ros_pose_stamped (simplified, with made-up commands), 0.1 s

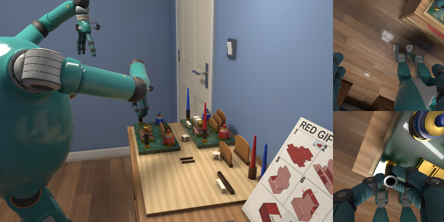R 498 29 87, 0 0 -100, 3 -100 0, 8, tips 0 -12 145, 12 13 146, -12 11 146. L 358 254 383, 0 -1 -100, 0 -100 1, 126, tips 0 75 145, 12 -74 147, -12 -74 147. Base. Camera -181 -1047 507, 59 75 -31, 78 -62 -3
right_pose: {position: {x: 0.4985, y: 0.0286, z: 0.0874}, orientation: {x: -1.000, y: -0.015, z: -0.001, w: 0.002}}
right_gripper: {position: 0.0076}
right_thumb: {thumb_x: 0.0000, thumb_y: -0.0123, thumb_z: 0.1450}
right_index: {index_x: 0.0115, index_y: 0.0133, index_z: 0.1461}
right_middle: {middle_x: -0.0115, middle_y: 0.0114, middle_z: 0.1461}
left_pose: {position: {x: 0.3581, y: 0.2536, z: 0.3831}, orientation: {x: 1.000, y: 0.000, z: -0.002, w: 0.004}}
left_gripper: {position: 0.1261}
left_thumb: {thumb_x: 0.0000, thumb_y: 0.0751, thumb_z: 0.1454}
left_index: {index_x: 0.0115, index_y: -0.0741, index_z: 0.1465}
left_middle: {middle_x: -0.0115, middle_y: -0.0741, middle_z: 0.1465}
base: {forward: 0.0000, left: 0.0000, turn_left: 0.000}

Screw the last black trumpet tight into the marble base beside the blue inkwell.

right_pose: {position: {x: 0.4999, y: 0.0286, z: 0.0884}, orientation: {x: -0.992, y: 0.124, z: -0.001, w: 0.002}}
right_gripper: {position: 0.0000}
right_thumb: {thumb_x: 0.0000, thumb_y: -0.0033, thumb_z: 0.1411}
right_index: {index_x: 0.0115, index_y: 0.0053, index_z: 0.1431}
right_middle: {middle_x: -0.0115, middle_y: 0.0054, middle_z: 0.1442}
left_pose: {position: {x: 0.3580, y: 0.2535, z: 0.3832}, orientation: {x: 1.000, y: 0.000, z: -0.002, w: 0.004}}
base: {forward: -0.0001, left: -0.0001, turn_left: 0.000}
